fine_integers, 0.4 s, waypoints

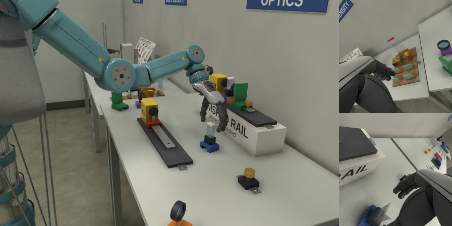R 499 -491 97, 0 0 -100, -28 -96 0, 74, tips 15 2 125, 21 92 126, 4 90 126. L 453 201 260, 0 0 -100, -100 0 0, 96, tips 15 12 123, 21 -106 124, 4 -106 125. Base. Camera -260 -945 466, 71 60 -36, 65 -76 1
49906,-49110,9669,-31065,4441,33,7400,1503,204,12462,2088,9170,12580,377,9037,12585,45342,20134,26021,-22210,22216,-4,9600,1517,1197,12310,2121,-10565,12424,410,-10618,12530,0,0,0

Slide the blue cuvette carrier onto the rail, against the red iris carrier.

49874,-49120,3105,-31066,4431,17,6288,1508,809,12461,2086,8700,12579,380,8241,12557,45347,20129,26017,-22210,22217,-3,9600,1516,1197,12310,2121,-10565,12425,410,-10618,12530,1,3,0
